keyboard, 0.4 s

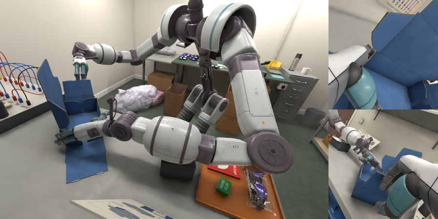R -439 354 820, 14 86 -48, 25 -51 -82, 31, tips 21 32 153, 30 83 155, 6 83 155. L -312 421 529, -50 37 79, 77 -24 60, 119, tips 22 45 129, 30 -161 130, 6 -176 138. Base. Camera 491, 5 51 86, 100 -9 0

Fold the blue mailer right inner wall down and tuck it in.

R> d10 r5 s41 k3 q5 l1 z21 thumb 0 -10 0 index 0 11 0 middle -1 13 -1
